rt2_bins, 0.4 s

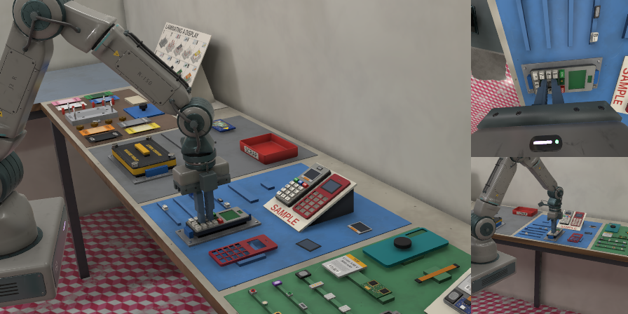R 503 -101 40, 0 0 -100, 95 30 0, 8. Base. Camera 404 -1283 631, 13 92 -36, 98 -17 -7

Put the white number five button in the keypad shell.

0 128 128 128 128 128 128 227 128 128 128
